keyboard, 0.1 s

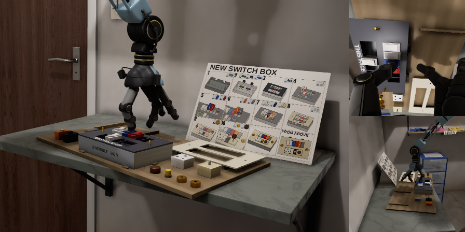R -88 278 1241, -1 100 -1, 66 2 75, 51, tips 0 -38 175, 30 125 157, 0 36 178, -30 123 159. Camera 374, 1 20 98, 100 -4 0

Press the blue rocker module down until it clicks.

-
